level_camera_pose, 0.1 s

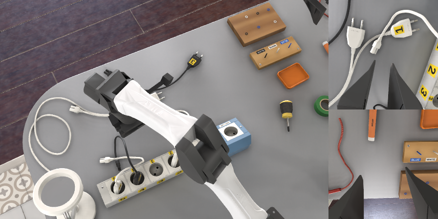R 516 961 754, -3 100 -1, -80 -3 -60, 75. L -5 1018 445, 23 96 13, 47 1 -88, 28. Camera 1082, 3 91 41, 100 -3 0
R629740438497600499420497440075 L499754361523596513547501412028

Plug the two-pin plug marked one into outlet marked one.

L499756363523597510540500409028
